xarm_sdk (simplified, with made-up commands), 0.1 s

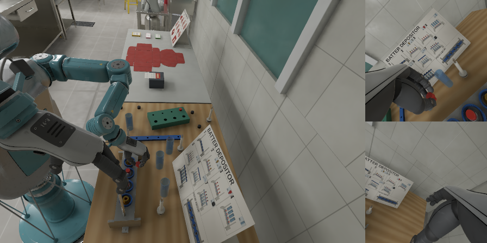R 553 -250 542, 0 0 -100, 100 0 0, 96, tips 15 -12 123, 21 106 124, 4 106 125. L 532 19 186, 3 1 -100, -97 -24 -3, 11, tips 15 -33 124, 24 -59 125, 6 -59 126. Base. Camera 707 -406 856, -4 73 -69, 98 16 11
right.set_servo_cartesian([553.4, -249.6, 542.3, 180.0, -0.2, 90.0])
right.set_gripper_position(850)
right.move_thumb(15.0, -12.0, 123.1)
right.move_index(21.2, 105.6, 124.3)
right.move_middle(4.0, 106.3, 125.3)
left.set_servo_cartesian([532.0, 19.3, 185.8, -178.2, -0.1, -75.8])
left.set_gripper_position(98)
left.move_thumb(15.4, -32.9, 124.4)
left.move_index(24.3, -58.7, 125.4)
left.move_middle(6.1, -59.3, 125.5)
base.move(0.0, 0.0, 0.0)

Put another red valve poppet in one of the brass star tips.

right.set_servo_cartesian([553.0, -249.6, 542.5, 180.0, -0.2, 90.0])
left.set_servo_cartesian([522.9, -34.0, 178.8, -177.9, -0.3, -75.7])
left.set_gripper_position(0)
left.move_thumb(16.4, -43.6, 121.4)
left.move_index(23.2, -53.8, 123.8)
left.move_middle(5.6, -53.6, 123.4)
